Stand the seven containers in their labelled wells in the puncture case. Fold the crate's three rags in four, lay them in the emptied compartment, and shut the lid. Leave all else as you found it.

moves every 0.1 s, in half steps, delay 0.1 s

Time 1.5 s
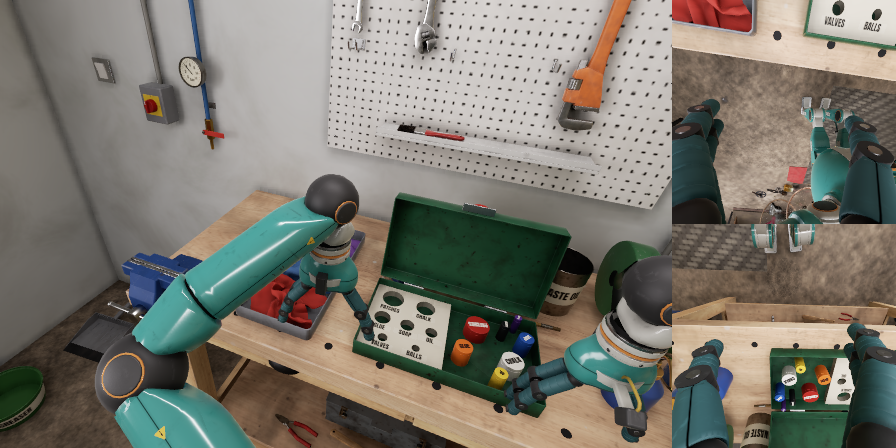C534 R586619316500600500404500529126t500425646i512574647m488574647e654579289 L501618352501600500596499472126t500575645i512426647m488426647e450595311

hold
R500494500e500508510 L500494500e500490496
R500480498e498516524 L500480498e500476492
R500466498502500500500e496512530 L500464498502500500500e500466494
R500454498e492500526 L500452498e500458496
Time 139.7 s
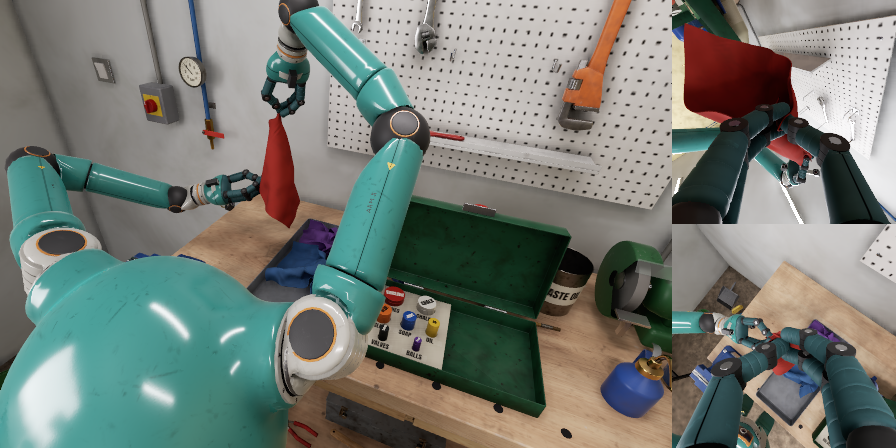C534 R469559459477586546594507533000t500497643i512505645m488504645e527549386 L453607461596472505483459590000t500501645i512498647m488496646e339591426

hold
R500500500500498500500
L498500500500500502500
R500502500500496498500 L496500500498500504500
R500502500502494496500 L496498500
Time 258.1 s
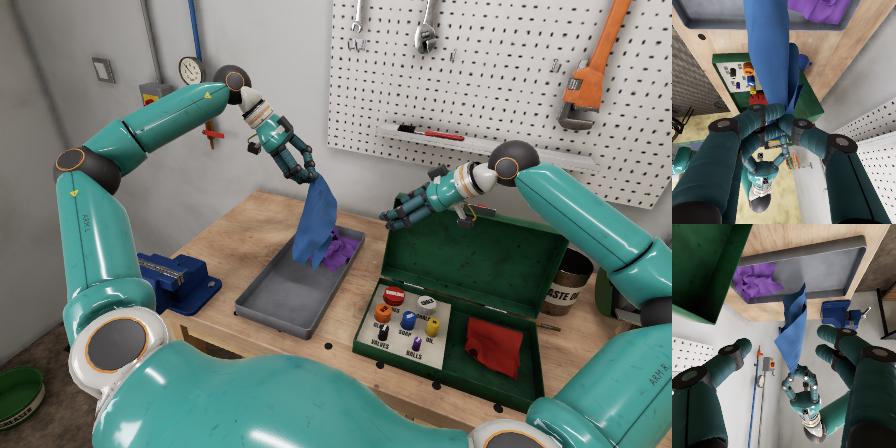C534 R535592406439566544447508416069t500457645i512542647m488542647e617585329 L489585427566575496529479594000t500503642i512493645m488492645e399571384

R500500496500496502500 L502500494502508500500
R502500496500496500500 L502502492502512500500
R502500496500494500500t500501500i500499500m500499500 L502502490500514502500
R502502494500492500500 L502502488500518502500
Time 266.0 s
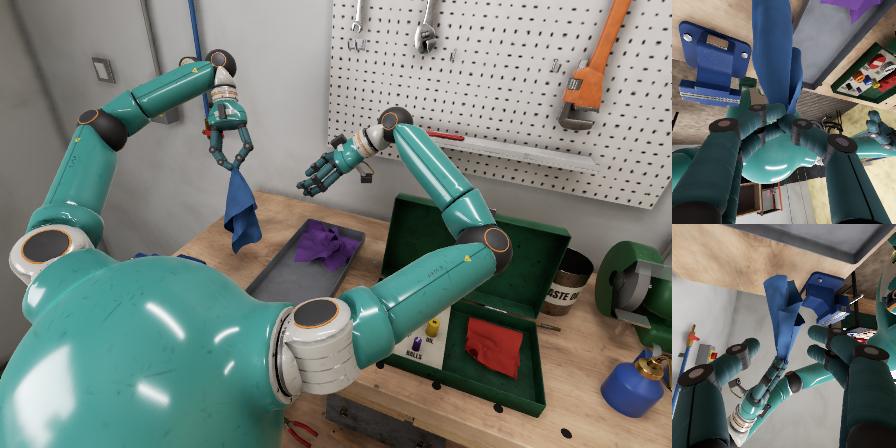C534 R487593437424563514491510401050t500466645i512533647m488533647e568593373 L442590444518583447598481503000t500503642i512494645m488492645e374573439

hold
hold
hold
hold
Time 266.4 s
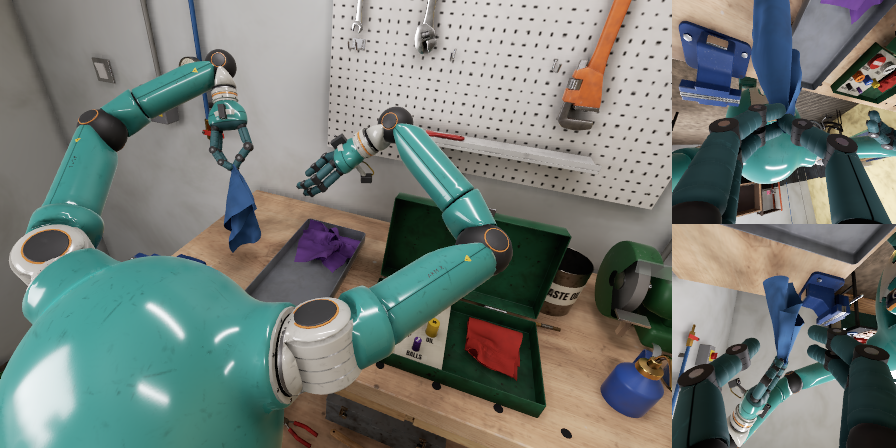C534 R487593437424563514491510401050t500466645i512533647m488533647e568593373 L442590444518583447598481503000t500503642i512494645m488492645e374573439

hold
hold
hold
hold
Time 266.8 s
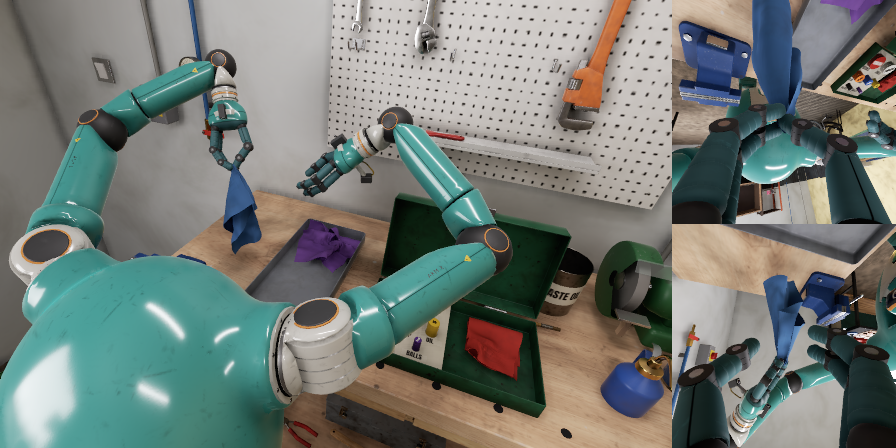C534 R487593436424563514491510401050t500466645i512533647m488533647e568593373 L442590444518583447598481503000t500503642i512494645m488492645e374573439

hold
hold
hold
hold
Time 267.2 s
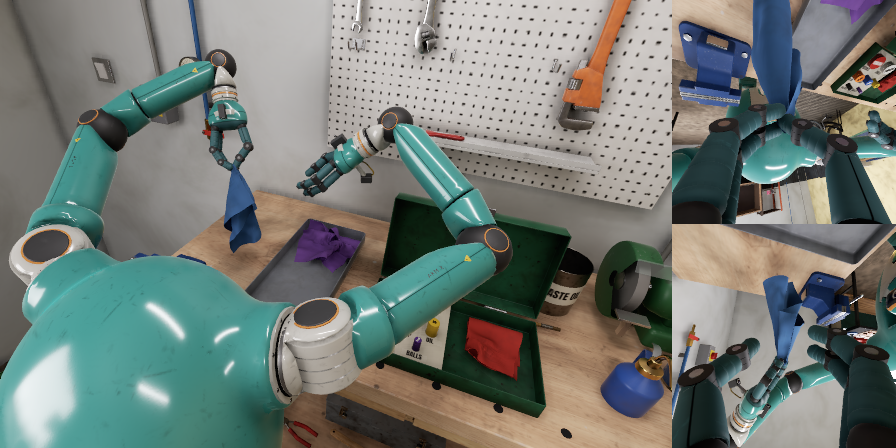C534 R487593437424563514491510401050t500466645i512533647m488533647e568593373 L442590444518583447598481503000t500503642i512494645m488492645e374573439

hold
hold
hold
hold
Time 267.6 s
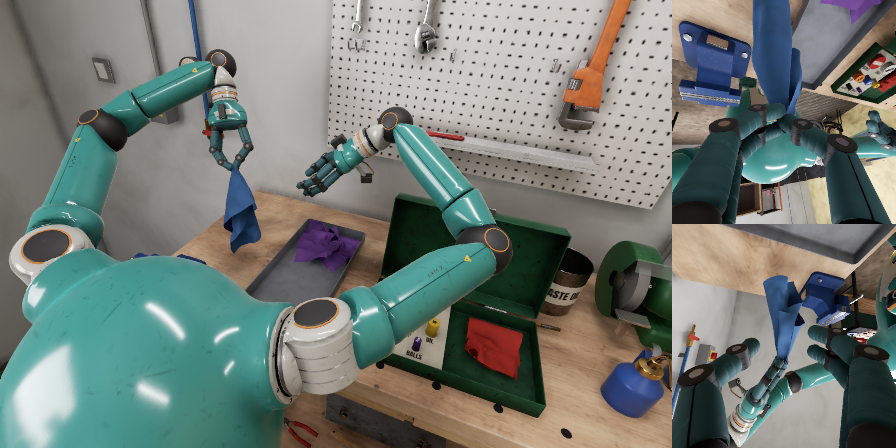C534 R487593437424563514491510401050t500466645i512533647m488533647e568593373 L442590444518583447598481503000t500503642i512494645m488492645e374573439

hold
R500500500498502500500 L500502500
R500500498496506500500 L502504502
R502502496492510498500t500504500i500497500m500497500 L502508504502502498500
R502502494490516498500t500502500i500498500m500498500 L504510506504502498500
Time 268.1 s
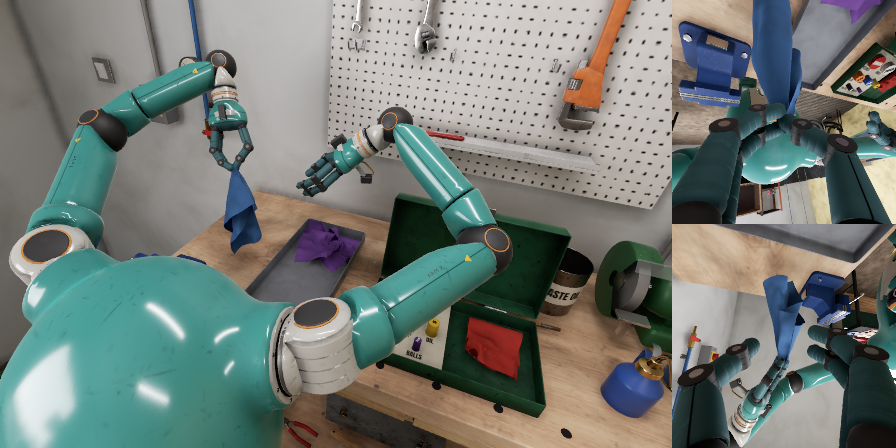C534 R487593436424563514489509401050t500466645i512533647m488533647e568592373 L442590444518583447598481503000t500503642i512494645m488492645e375573439

R502502492486520496500t500506499i500495499m500495499 L504514508504502498500
R502502490482524496500t500501500i500499500m500498500 L506518508504502498500
R502502490480526496500t500505499i500496499m500496499 L506520508504502498500
R502504490480528496500t500500501i500499501m500499501 L506518510506502498500
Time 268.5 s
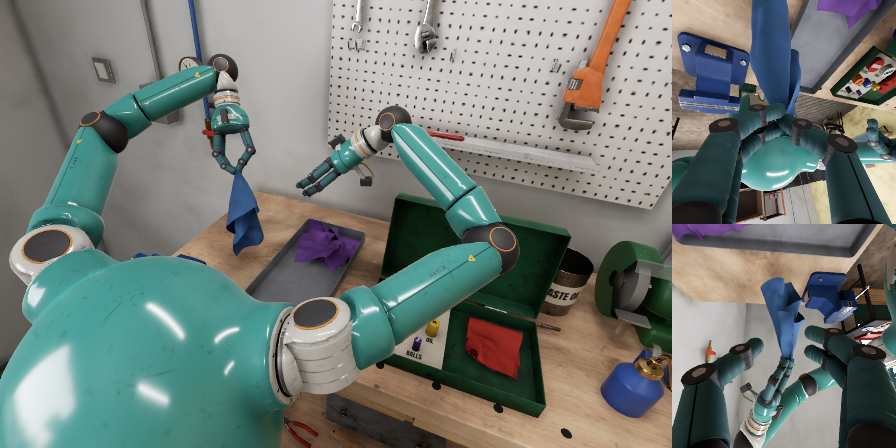C534 R487594435428567518474499403042t500470645i512529646m488529646e569590370 L443593446519584449598479501000t500503642i512494645m488492645e375574439

R500504492480528496500t500504500i500497500m500497500 L504520510506504498500
R498506494482528496500t500499501i500501501m500501501e500478490 L500520508506504498500
R494508496482528496500t500500501i500499500m500500501 L496524510504502498500
R492508498480528498500m500499500 L492524512504502498500
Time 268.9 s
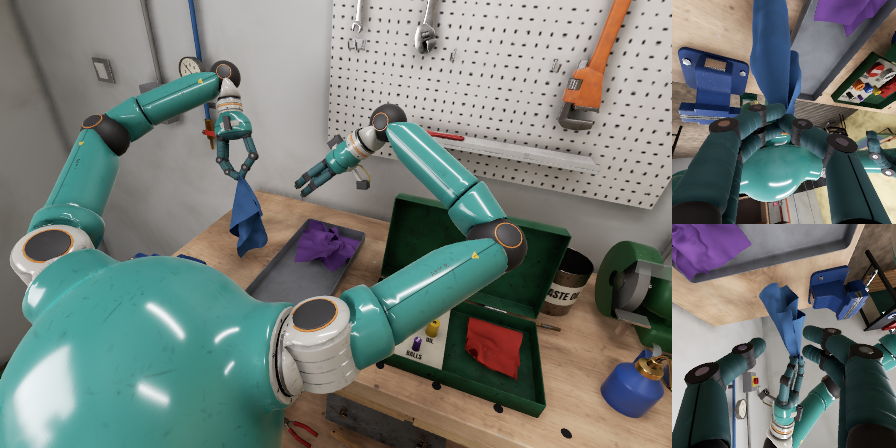C534 R488595433435572523454486412038t500472645i512528647m488527647e569585368 L444598448519586452597478498000t500503642i512494645m488492645e374576440

R490508500480528498500m500499500 L488528514506502498500
R488510500480528498500t500501500 L484532512506504498500
R484512502482528498500 L480534512504504498500
R482514506482528498500t500502500i500499500m500498500 L476534514504502496500
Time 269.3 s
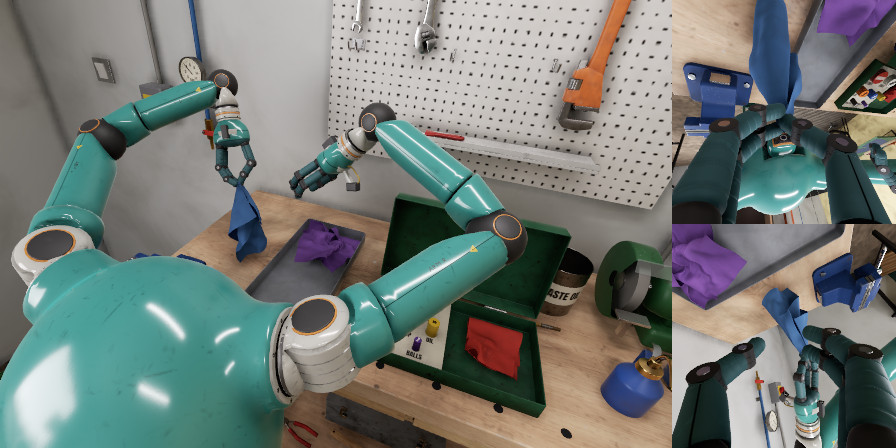C534 R486597433441577525436475427039t500471646i512527647m488527647e568582368 L442604451519587455597476495000t500503642i512494645m488492645e371579440

R480514508482528496500m500499500e484482514 L476534514504502496500
R480514506480528498500e480478518 L476534514504502498500
R480514506480528498500i500499500m500499500 L476534514506502498500t500487493
R480516508482528498500i500499500 L472536512506504498500
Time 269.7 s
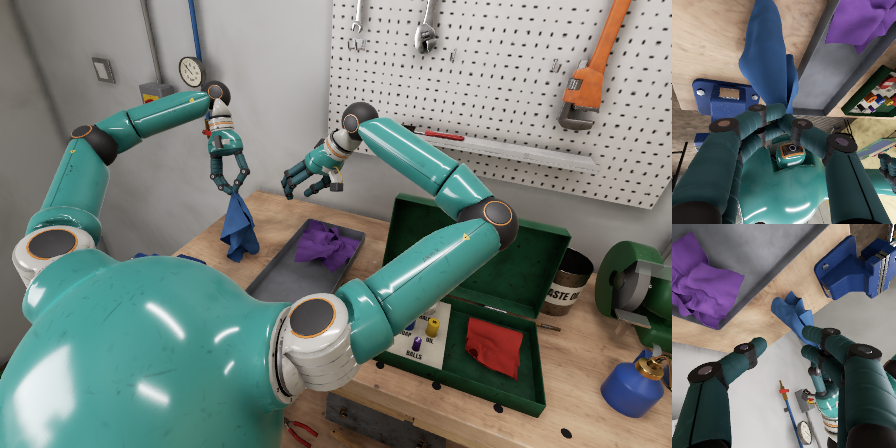C534 R482600434448582525422467447036t500473646i512527647m488526647e565578372 L436611454521588457596474493000t500503642i512494645m488492645e365583440

R478514508486524498500i500499500 L470534514
R478516508488522500500t500501500i500499500 L468536516502502500500
R478516508488520500500 L466538516502502500500m500513494
R478518508488520500500i500499500m500499500 L464536516502502498500
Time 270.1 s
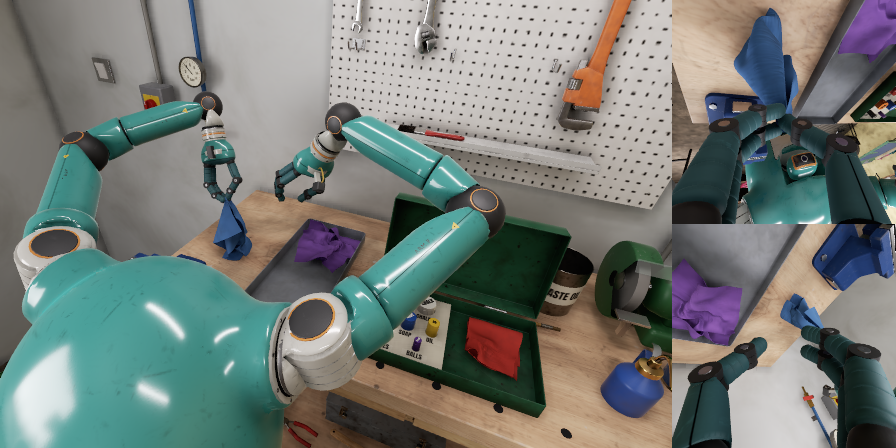C534 R477604436454585525413462468035t500473646i512526647m488525647e561576377 L430620457521589460596473490000t500503642i512494645m488492645e359586439

R476516508490520500500 L464536516
R476518508490520498500i500499500 L464536516504500500500e474508490
R476516508490520498500e478486516 L464536516504502500500e476508490
R478518508490520500500t500501500i500499500m500499500 L462536516e478508490
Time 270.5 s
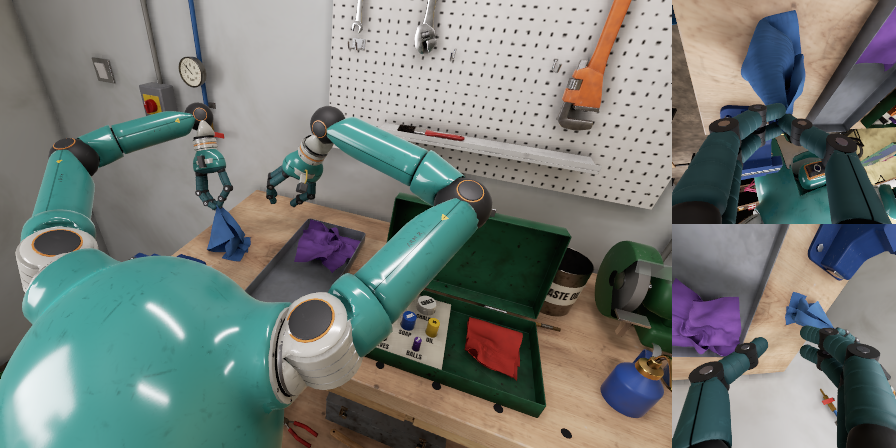C534 R472608438458588524409461485033t500474646i512525647m488525647e556575381 L422628461521590461596473489000t500503642i512494645m488492645e353589437

R478516508490520500500 L464536516502502498500e478510490
R476518508490520500500 L464536516
R476520508490520500500 L464538516502500500500
R476516510490520500500 L464536518504500500500
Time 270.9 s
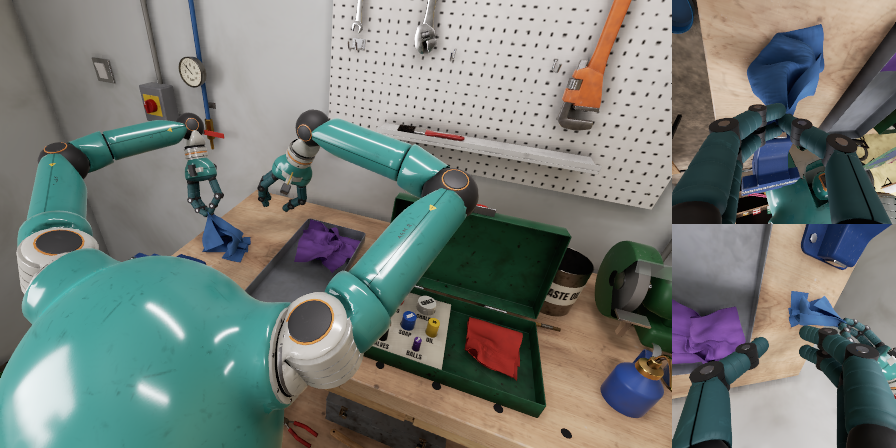C534 R467612440462590523408461502032t500475646i512524647m488524647e551573385 L414636464522590462595472487000t500503642i512494645m488492645e349592435

R478518508488520500500 L464538516504502498500
R476518508488522500500t500501500i500499500m500499500 L466538514
R476520508488524498500 L470536512502502500500
R474524510488526498500t500502500 L474534512
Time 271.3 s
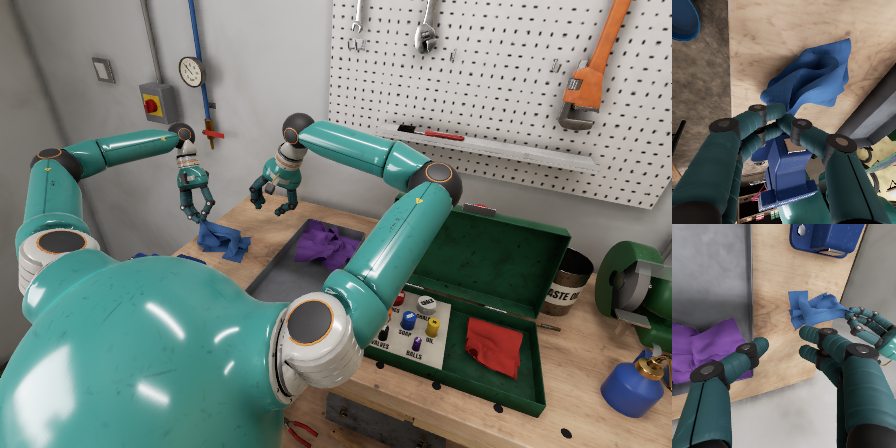C534 R462616442466592521410462520031t500475646i512524647m488524647e545572390 L406644468522590464595471486000t500503642i512494645m488492645e345595433

R474524510488528498500t500501500i500499500 L480532508502500500500
R474526510488532498500 L484530506
R474524508488532498500 L486528504
R474524508490530498500m500499500e462490516 L488526504
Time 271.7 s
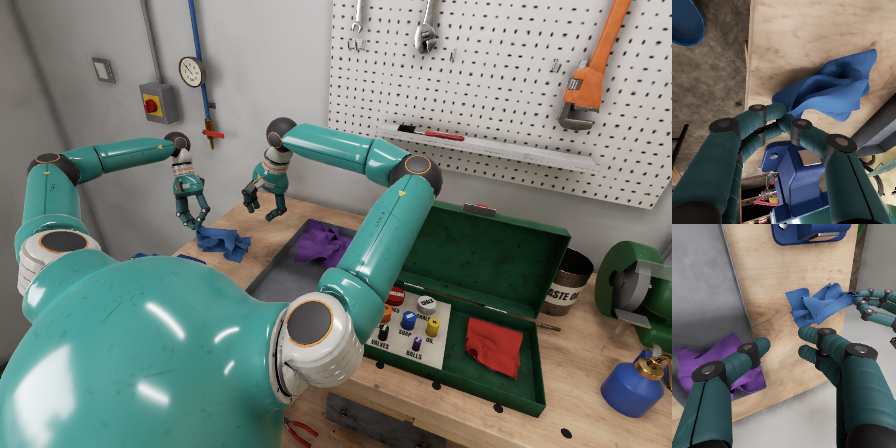C534 R456622444472594519416466543029t500477646i512523646m488523647e538571395 L402651470522591465595471486000t500503642i512494645m488492645e343598432

R478520508492524498500 L490522504
R484516506492520498500 L492518502
R490514504494514498500 L496514502
R494506502498508500500 L498506502
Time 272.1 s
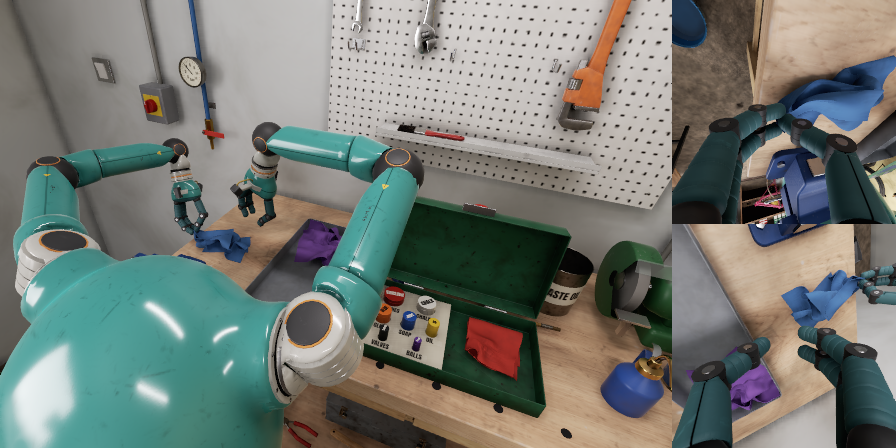C534 R452626445477596517426472561029t500477646i512522646m488522647e530570398 L399656471522591465595471486000t500503642i512494645m488492645e342599432

R498502502
hold
R500500500
L500500500
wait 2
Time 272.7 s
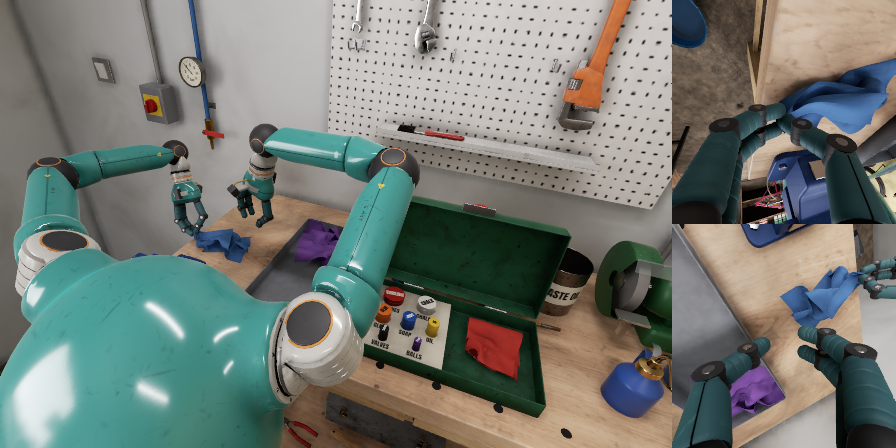C534 R451627446478596517428472564029t500477646i512522646m488522647e529570399 L399657471522591465595471486000t500503642i512494645m488492645e342599432

Lt500487493
Lt500492496i500508497m500509496
Lt500503501i500499500m500501500
Lt500510503i500494502m500496501
Lt500511503i500493501m500495501
Lt500510502i500494501m500495501
Lt500507501i500495501m500495501
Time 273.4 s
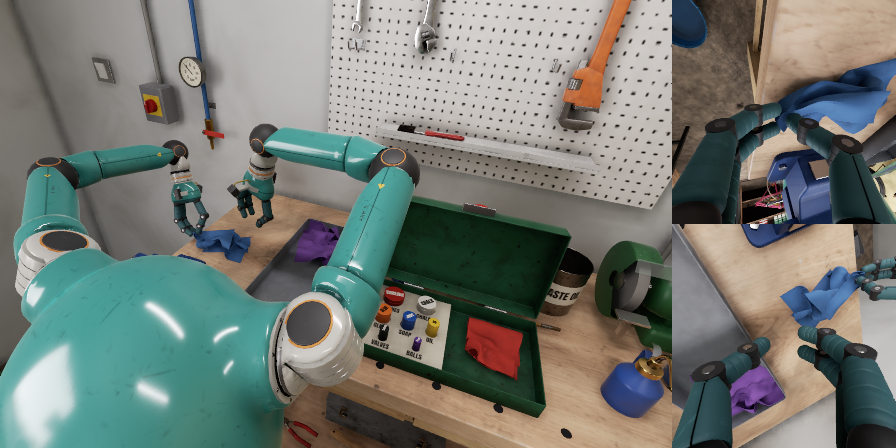C534 R451627446478596517428472564029t500477646i512522646m488522647e529570399 L399657471522591465595471486007t500512645i512488646m488488646e342599432

hold
Li500498500
hold
L500498500t500502500i500497500m500497500
R502500498498500500500 L496484500
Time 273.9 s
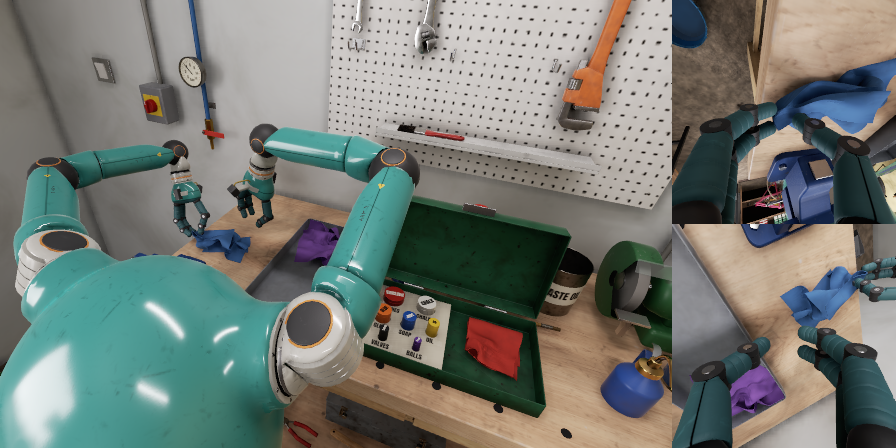C534 R451627446478596517428472564029t500477646i512522646m488522647e529570399 L399657471522591465595471485016t500517646i512484646m488484647e342599432

R504500496 L494468502t500503500i500496500m500496500
R506500492 L496460504502504500500t500503500
R506502490500502500500 L498458502506510500500i500497500m500497500
R506502492500504502500 L500464500512518502500
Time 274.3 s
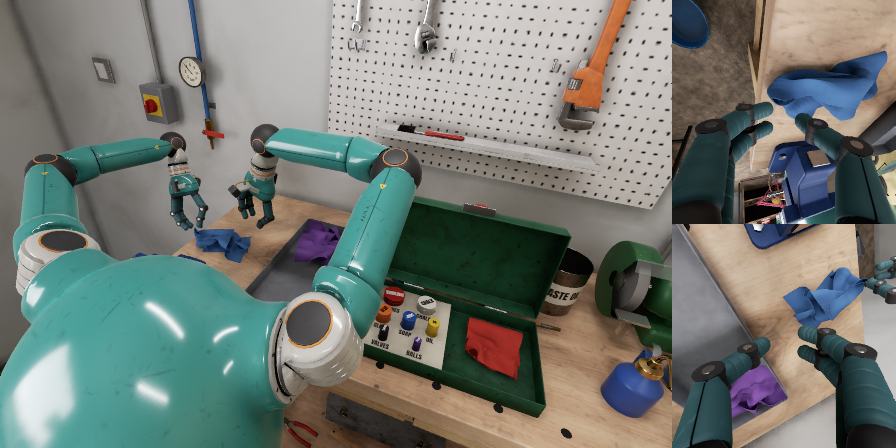C534 R452627445478596516428473564029t500477646i512522646m488522647e530571398 L398650472522591465594471483023t500521646i512480647m488481647e342597432

R504502494498504502500 L502472498516526502500t500502500
R504502494498504502500 L504476498518530502500t500501500
R504502494498506502500 L506476496518532502500t500501500i500499500m500499500
R504502492498506504500 L508476494518530500500t500501500
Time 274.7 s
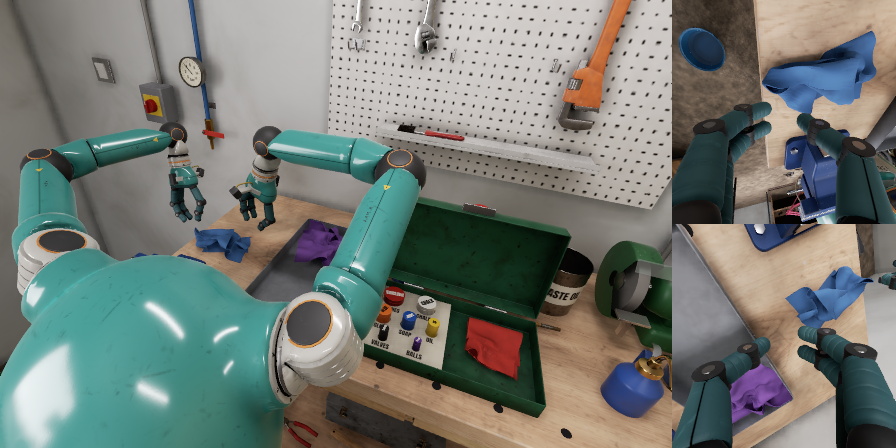C534 R453628443477596516431472567029t500477646i512522646m488522647e532571398 L398644471514595474589476461026t500522646i512479647m488479647e341594431

R504504490498506504500 L508478494518530500500i500498500m500498500
R504504492498504502500 L510482494518530502500t500501500i500499500
R504502492498504502500 L514484492518530502500
R504502492498504502500 L514488492518530502500
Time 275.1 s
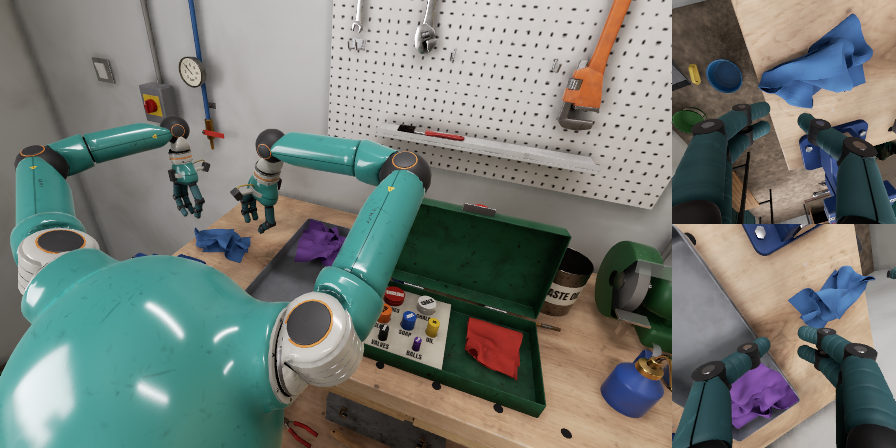C534 R454628441476596516434472570029t500477646i512522646m488522647e534571397 L400640470508599485578484439029t500523646i512478647m488477647e341591430

R504502494498504502500 L514492492518530500500
R502504496 L514494492518530500500
R502504496500502500500 L510498492518530502500
R502502496500502500500 L510498492518530502500e492490492
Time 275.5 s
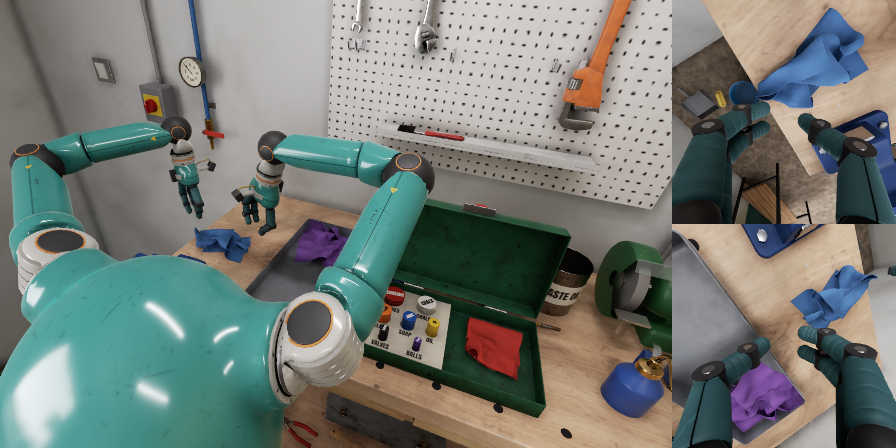C534 R454629440475596515437472572029t500477646i512522646m488522647e535571396 L403638469505600498561495421029t500524646i512478647m488477647e340590429

R502502496500502502500e504494496 L512498492518530500500e490488490
R502502496500502502500 L514498492518530500500
R502500496500504502500 L512498492520530502500
R502504496 L512504490518530502500
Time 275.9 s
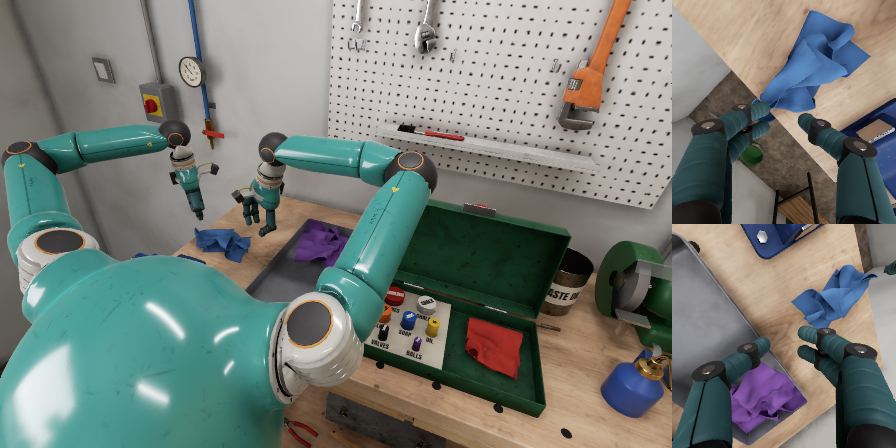C534 R455629439474595516438471573029t500477646i512522646m488522647e536570395 L406637467505599509544506410029t500524646i512478647m488477647e338588427

R502504496498502500500 L514502490518530500500
R502504496498502500500 L514502490518530500500
R502504496 L514502490518530502500
R502502496500502502500 L516502490518530502500
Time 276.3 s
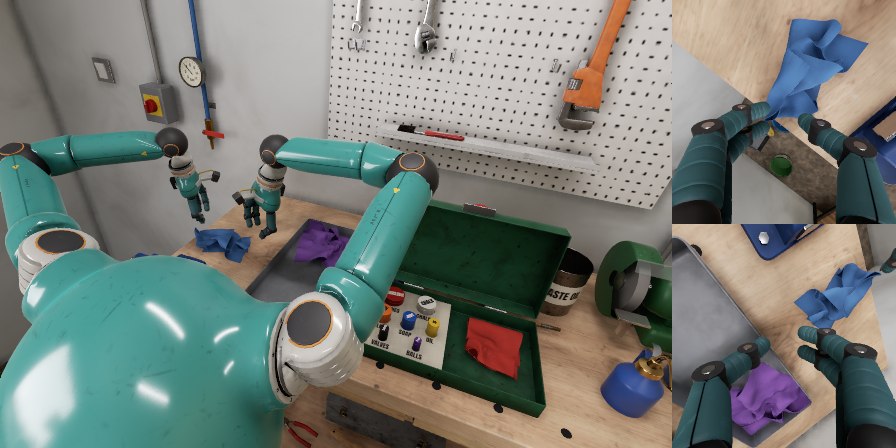C534 R455630438474595515440472575029t500477646i512522646m488522647e537571395 L409638465508597524520522404029t500524646i512478647m488477647e335588425

R502502496 L516504490518530500500
R500502496498502502500 L514504490518530500500
R500502496 L514504490518530500500
R502504496500502500500 L514504490518530500500
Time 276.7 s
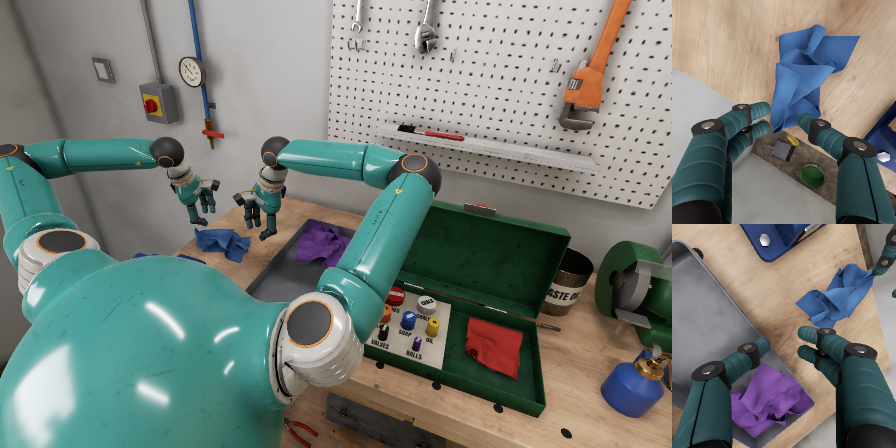C534 R455631437473595515441471576029t500477646i512522646m488522647e538571394 L412639464514593535497535407029t500524646i512478647m488477647e333588423

R502504496500504500500 L514504490518530502500
R502502496 L514502492520530502500
R502502498498502502500 L514502492518530500500
R502502496 L512504490518530500500
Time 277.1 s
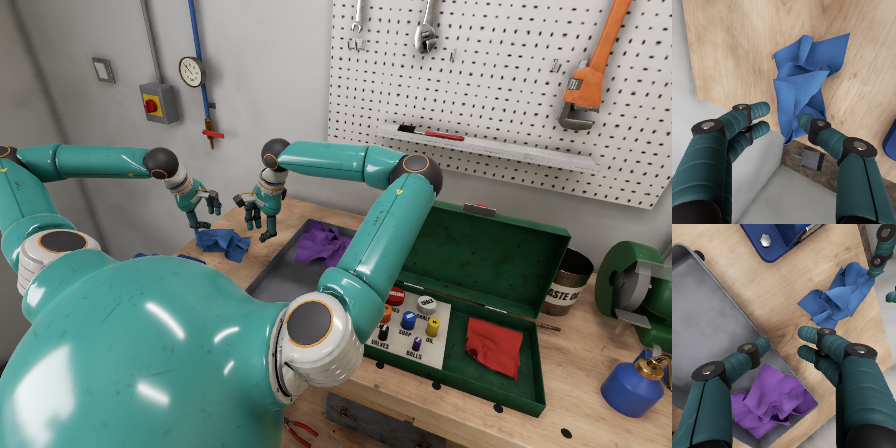C534 R456631437473595515443471577029t500477646i512522646m488522647e539571394 L416639462522587544476548416029t500524646i512478647m488477647e331589421

R502502496500502502500 L512504490518528500500
R502502498 L512502492514524500500
R502504498500502500500 L510502496510518500500
R500502498 L506502498508512500500
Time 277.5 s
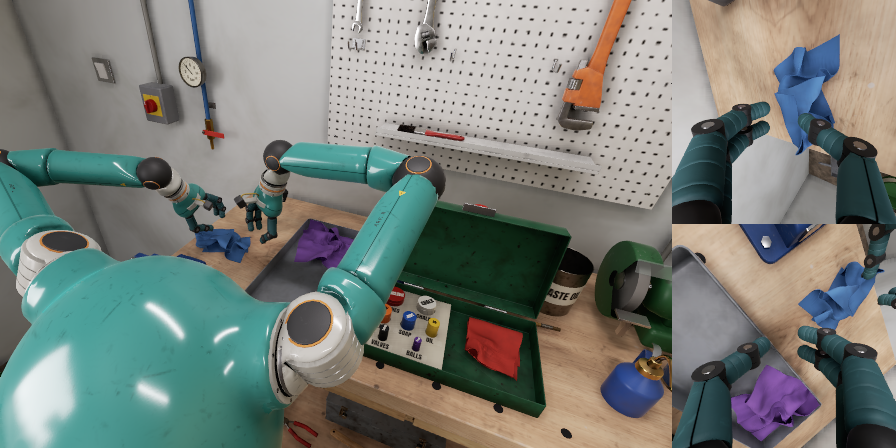C534 R456632436472595515444471578029t500477646i512522646m488522647e540571394 L418640460531582549460557429029t500524646i512478647m488477647e328589417

L502502498504508502500
L502500498502504500500
R500500500
hold
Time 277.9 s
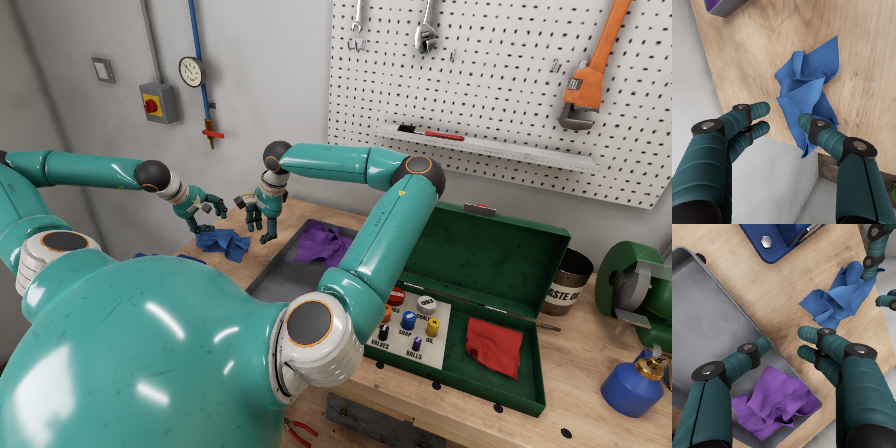C534 R456632436472595516445471578029t500477646i512522646m488522647e540571394 L419640460533580550456560433029t500524646i512478647m488477647e327589417

hold
L498502502
L500506502
L502510504
L502514504
L504518506
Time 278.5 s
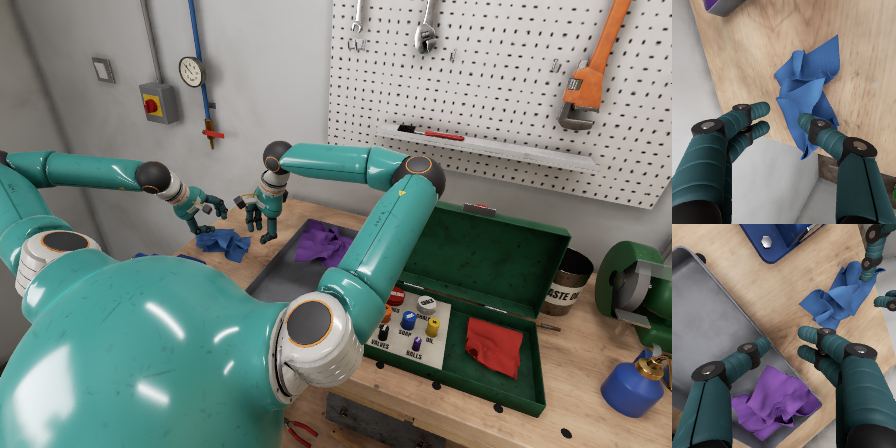C534 R456632436472595516445471578029t500477646i512522646m488522647e540571394 L419641460533580550456560433029t500524646i512478647m488477647e327590417

L504520508
L504520508e506506506
L504520508m500501500e506502508
L504518508
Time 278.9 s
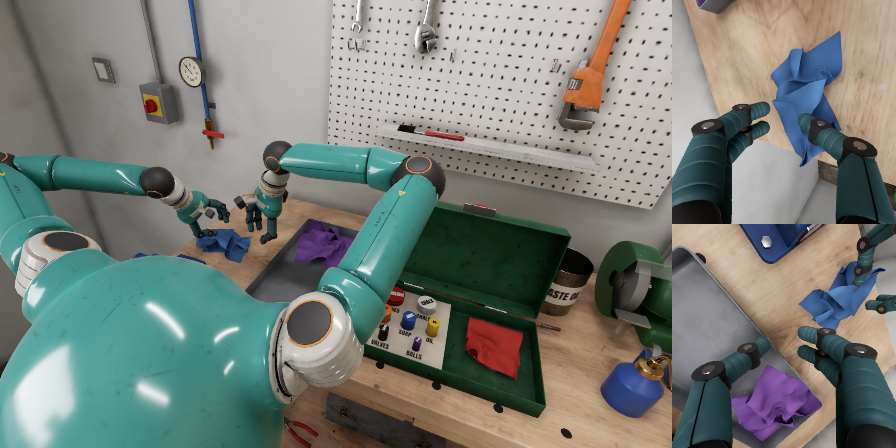C534 R456632436472595515445471578029t500477646i512522646m488522647e540571394 L420646462533580550456560433029t500524646i512478647m488477647e328591419

L504518508
L504522506
L504520508
L504520510
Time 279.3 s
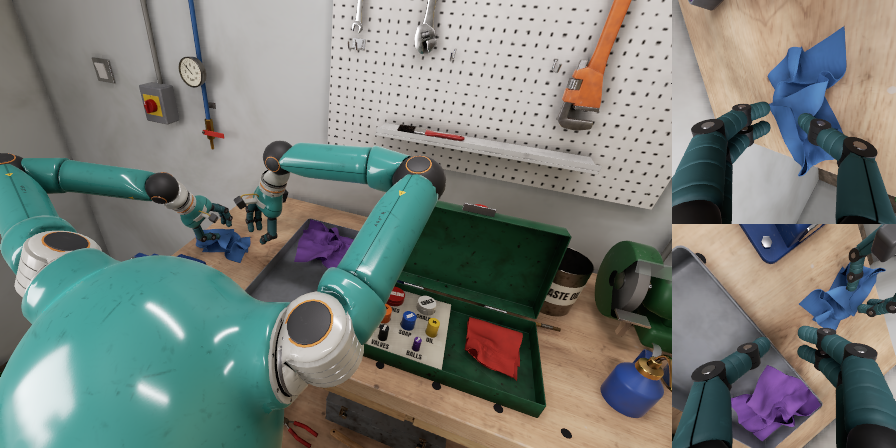C534 R456632436472595516445471578029t500477646i512522646m488522647e540571394 L421650464533580550456560433029t500524646i512478647m488478647e329593420

L504518510
L506512510
L506504512
L506500510
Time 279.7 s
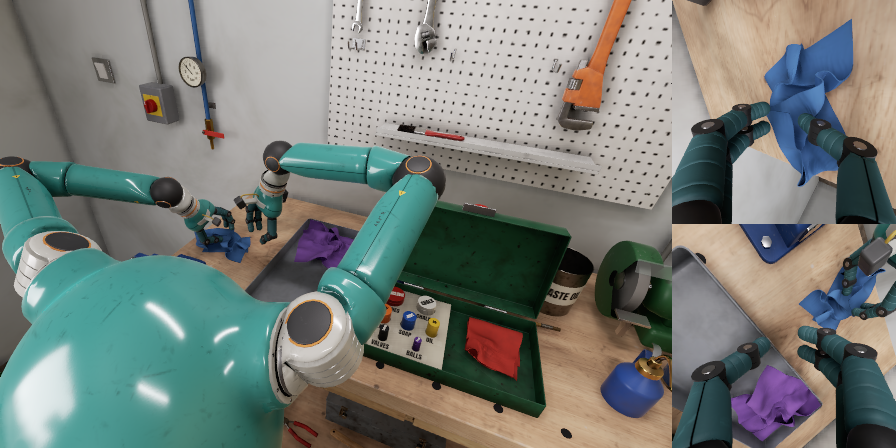C534 R456632436472595516445471578029t500477646i512522646m488522647e540571394 L422653466533580550456560432029t500524646i512478647m488478647e331596422

L504498506
hold
L500500502
hold
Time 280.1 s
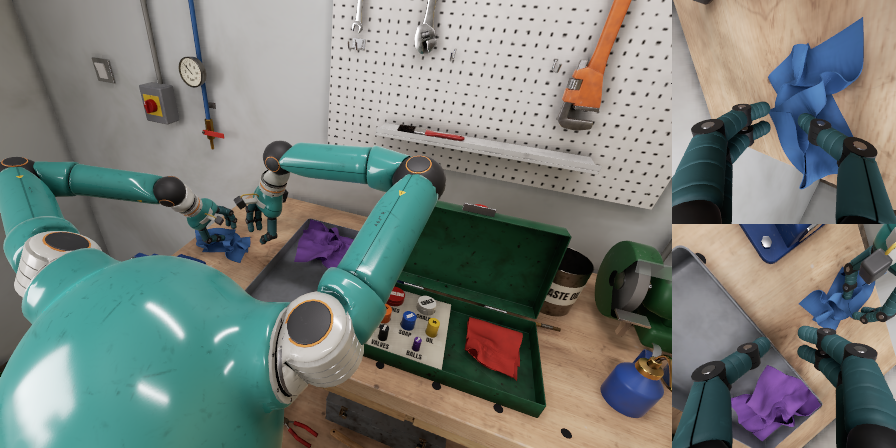C534 R456632436472595516445471578029t500477646i512522646m488522647e540571394 L423653468533580550457560433029t500524646i512478647m488478647e332596423

L500500500
hold
L500500500496498502500
L500502502492494504500t500499500i500501500
L500502506486490508500
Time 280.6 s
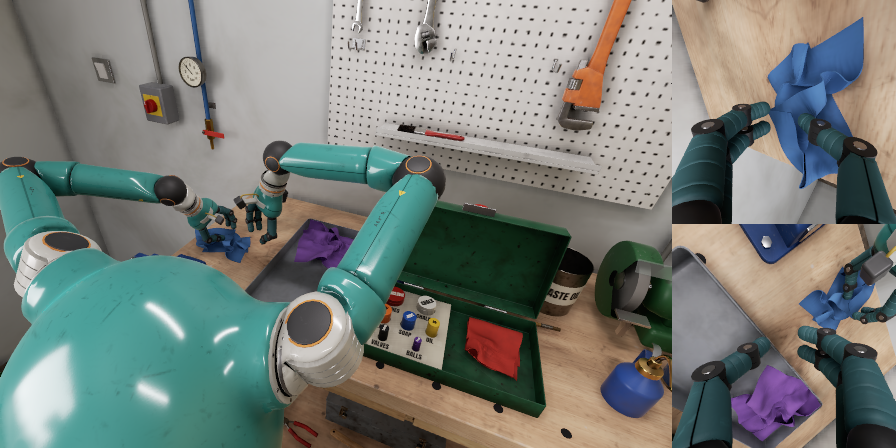C534 R456632436472595516445471578029t500477646i512522646m488522647e540571394 L423654468532582548457558431029t500524646i512478647m488478647e332596424

L498504506482488512500m500502500
L498504508478486512500i500501500m500501500
L498506508476486512500t500499500m500501500
L498506506476484512500
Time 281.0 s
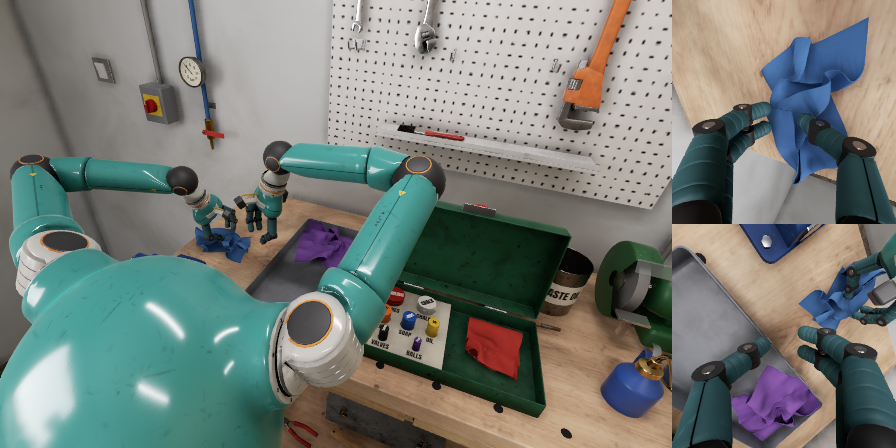C534 R456632436472595516445471578029t500477646i512522646m488522647e540571394 L422655469521590538460543419027t500523646i512479647m488479647e337596428

L498506506476484514500
L498504508476486512500
L498506508474486510500t500499500i500501500m500501500
L498508506476486510500
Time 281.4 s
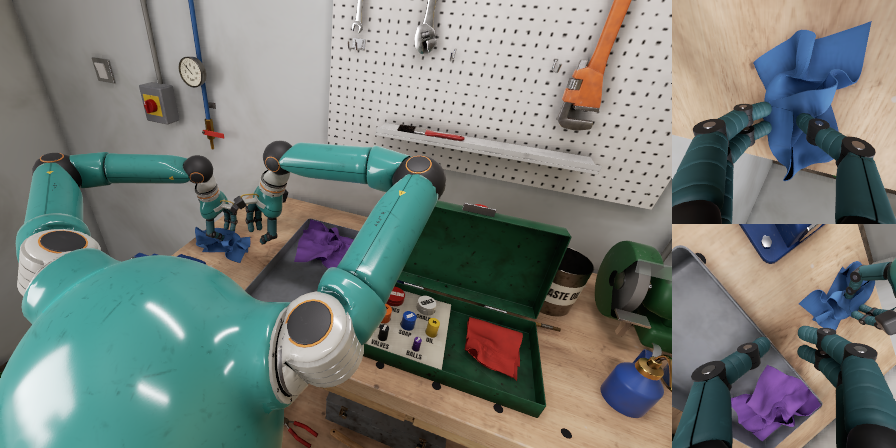C534 R456632436472595516445471578029t500477646i512522646m488522647e540571394 L422656470509597522467524409025t500522646i512479647m488479647e345597434

L498508504478488508500
L498504504484492506500
L500502502490494504500
L500502500494496502500
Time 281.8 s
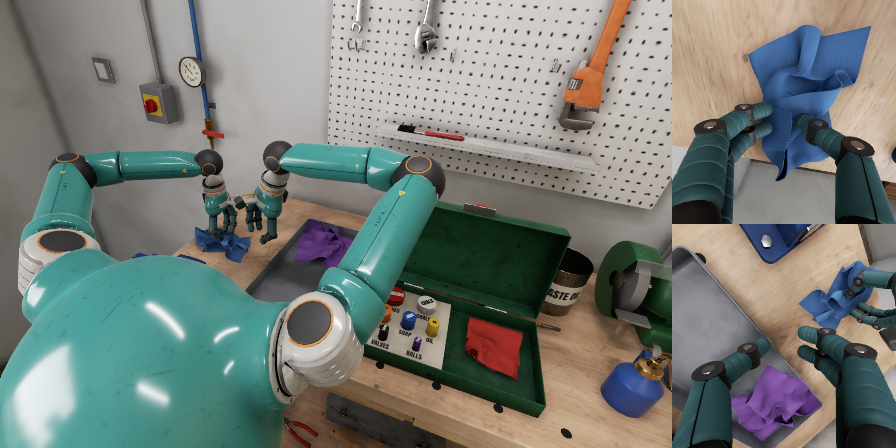C534 R456632436472595516445471578029t500477646i512522646m488522647e540571394 L421657470502600507473508404024t500521645i512480647m488480647e351598437

hold
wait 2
L500502500
L500506500
L500508500
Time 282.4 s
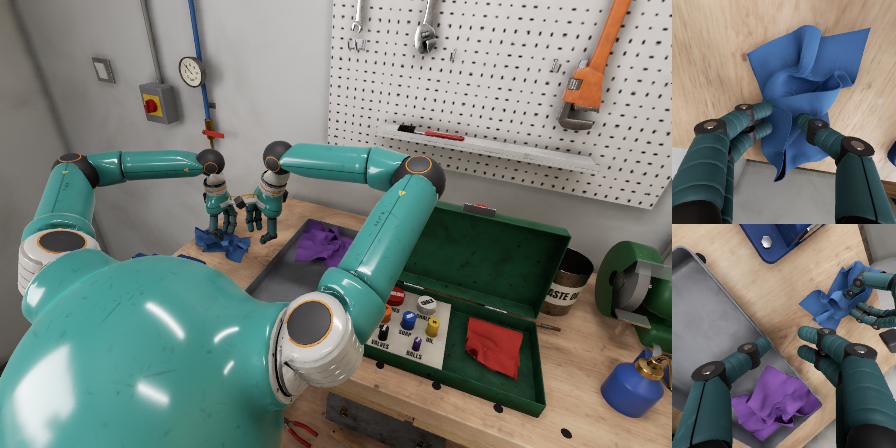C534 R456632436472595516445471578029t500477646i512522646m488522647e540571394 L421658470502600505474506404024t500521645i512480647m488480647e352599438

L500508500
L500508500
L500508500
L500508500
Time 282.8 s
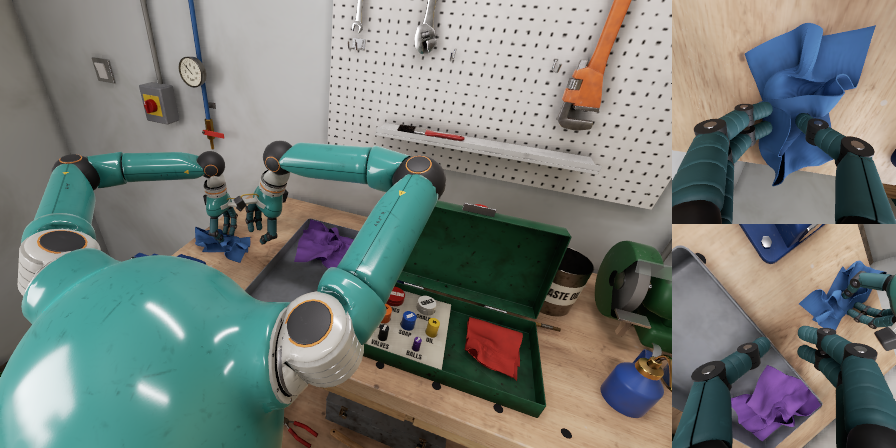C534 R456632436472595516445471578029t500477646i512522646m488522647e540571394 L421659470502600505474506404024t500521645i512480647m488480647e352600438

L500508500
L500510500
L500510500
L500508500
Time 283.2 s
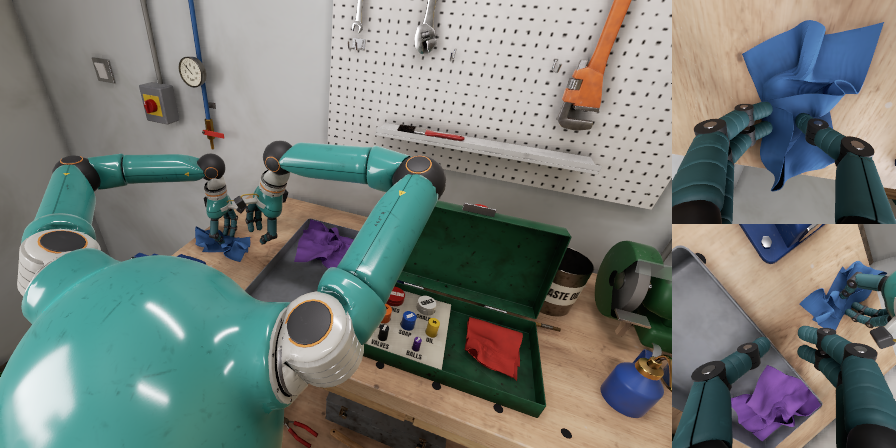C534 R456632436472595516445471578029t500477646i512522646m488522647e540571394 L421661470502600506474506404024t500521645i512480647m488480647e352600438

L500508500
L500500500t500501500
hold
hold
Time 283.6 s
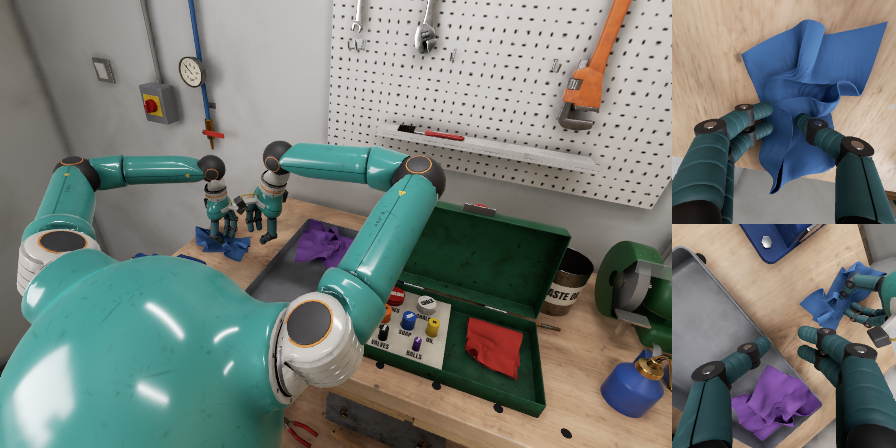C534 R456632436472595516445471578029t500477646i512522646m488522647e540571394 L421662470502600506474506404023t500520645i512480646m488480647e352601438

hold
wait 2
L500500500494500502500
L500498502486500504500t500493498i500505498m500506498
Lt500485495i500511496m500512496
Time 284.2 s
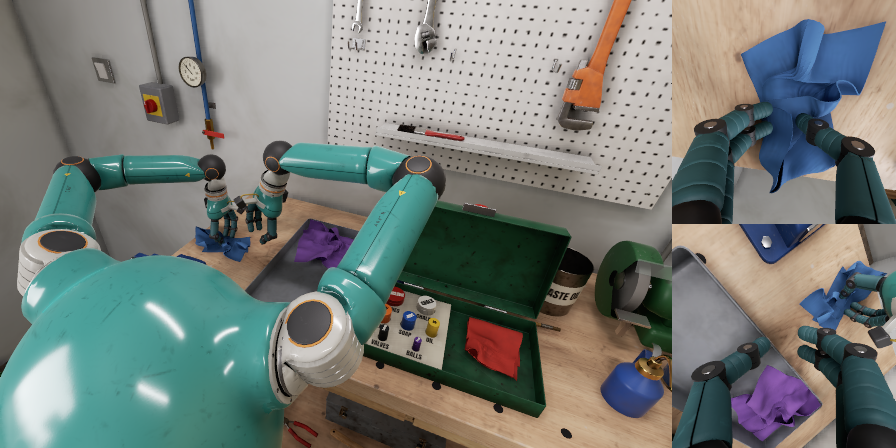C534 R456632436472595516445471578029t500477646i512522646m488522647e540571394 L421662470501600504474504403024t500521645i512480647m488480647e352601438

L502500502t500480491i500516494m500517494
Lt500484493i500514496m500514495
Lt500489495i500510497m500510496
L500498502m500510497
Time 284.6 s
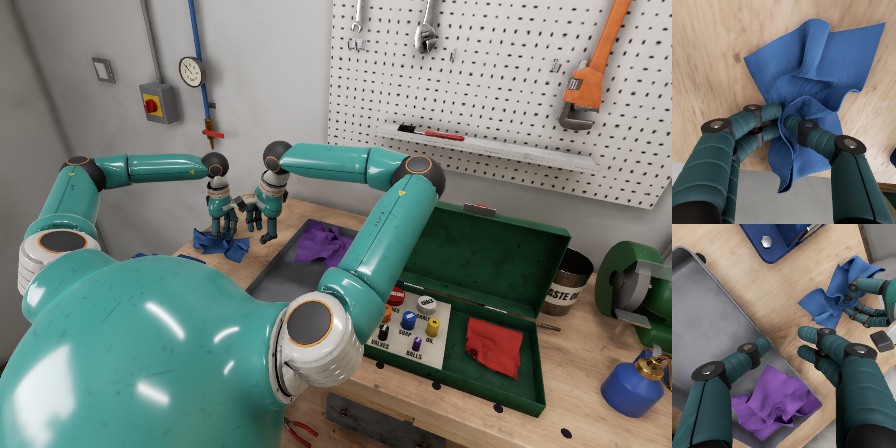C534 R456632436472595516445471578029t500477646i512522646m488522647e540571394 L421661470500600499474499403001t500508641i512490643m488490644e354601439

Li500510496
L500500502t500489495m500511496
Lt500488495
hold
L500500502i500510496m500511495
Lt500487494i500511496m500512495
